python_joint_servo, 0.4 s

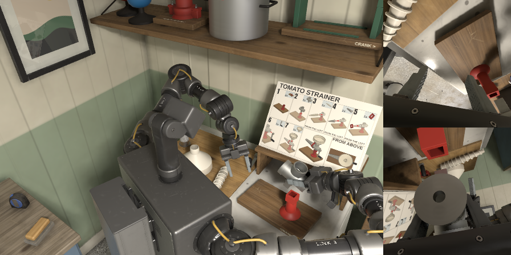R joints 97 39 -107 98 -17 41 -107, 528 -60 221, -19 89 -42, -98 -20 1, 56. L joints 112 37 -105 130 -56 8 64, 423 132 170, 3 -36 -93, 84 -49 22, 66. Torso joints 731. Base. Camera -235 -622 1076, 42 71 -56, 84 -54 -6
right.servo_j([1.698, 0.682, -1.861, 1.709, -0.299, 0.709, -1.863])
right.gripper.move(0.056)
left.servo_j([1.957, 0.642, -1.840, 2.276, -0.978, 0.148, 1.123])
left.gripper.move(0.066)
torso.move(0.731)
base.move(0.000, 0.000, 0.000)

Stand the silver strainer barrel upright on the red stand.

right.servo_j([1.893, 0.597, -1.943, 1.723, -0.508, 0.660, -1.845])
right.gripper.move(0.046)
left.servo_j([1.948, 0.631, -1.935, 2.346, -1.097, 0.096, 0.895])
